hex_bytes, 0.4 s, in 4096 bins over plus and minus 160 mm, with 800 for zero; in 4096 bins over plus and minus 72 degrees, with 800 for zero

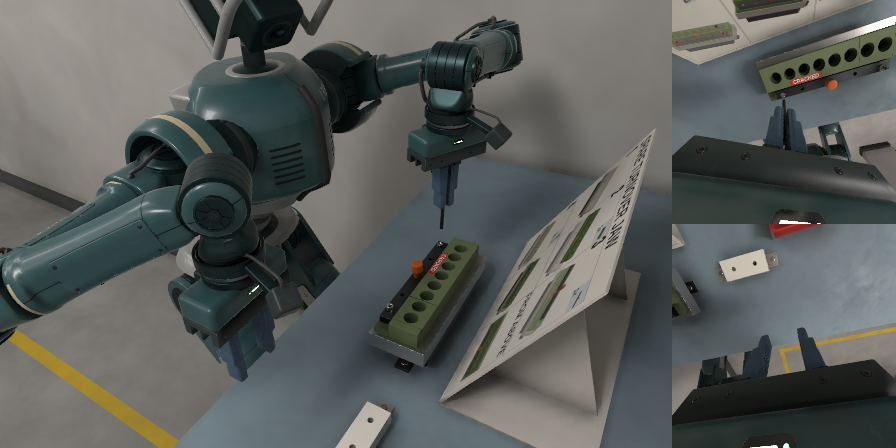R -123 427 390, -1 100 0, -54 0 -84, 38. L 144 413 684, 0 100 2, -89 1 -45, 5. Base. Camera 586, -4 55 83, 100 6 0

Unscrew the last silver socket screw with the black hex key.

800800800800800800A877FB7FB88D801804812FFF800800800
